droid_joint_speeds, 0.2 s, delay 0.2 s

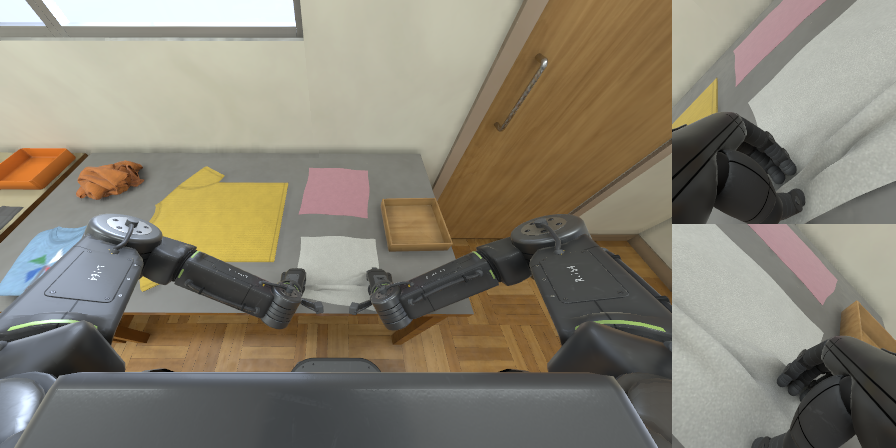R joints 65 34 -127 121 4 -79 119, 356 -104 793, 2 0 -100, 100 0 2, 47, tips 12 10 104, 17 69 105, 3 70 105, -11 69 103, -24 71 92. L joints 65 34 -127 120 4 -78 119, 359 102 792, 2 0 -100, -100 0 -2, 14, tips 13 -29 103, 17 -55 105, 4 -56 105, -10 -52 102, -23 -54 92. Torso joints 786. Base. Head 0 54. Camera 125 0 1446, 58 0 -81, 0 -100 0

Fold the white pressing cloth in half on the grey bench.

[-0.02, 0.01, -0.01, -0.01, -0.07, -0.01, 0.02, 0.63, 0.005, 0.072, -0.010, 0.000, -0.031, -0.005, 0.000, -0.016, -0.005, 0.000, -0.015, 0.000, 0.000, -0.015, 0.000, -0.02, -0.01, 0.00, -0.01, -0.04, -0.03, 0.01, 1.00, 0.016, -0.095, -0.051, 0.000, 0.051, -0.025, 0.000, 0.031, -0.013, 0.000, 0.000, 0.000, 0.000, 0.000, 0.000, 0.000, 0.000, 0.000, 0.00, 0.00, 0.00]
